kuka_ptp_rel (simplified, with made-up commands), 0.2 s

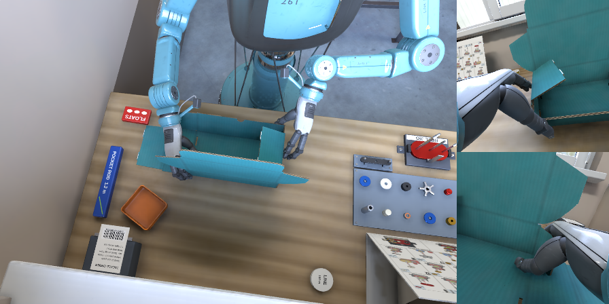R joints -8 22 14 107 47 -32 11, 483 -352 17, 47 40 -79, 87 -37 33, 43, tips 29 22 123, 20 80 125, 4 79 125. L joints 54 18 -86 111 -7 -71 108, 446 -81 68, 21 -51 -83, -98 -5 -21, 96, tips 15 10 124, 19 -102 125, 4 -103 125. Torso joints 268. Base. Camera 784 -275 969, -33 4 -94, 11 99 0

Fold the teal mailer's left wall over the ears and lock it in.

R: PTP_REL {A1 -0.01, A2 0.06, A3 0.01, A4 -0.04, A5 0.11, A6 0.04, A7 -0.03}
R: GRIP(51.1)
L: PTP_REL {A1 3.44, A2 -4.51, A3 0.69, A4 -3.59, A5 7.14, A6 -4.53, A7 -4.65}
SET_base({forward 0.1, left 0.2, turn_left 0.05})
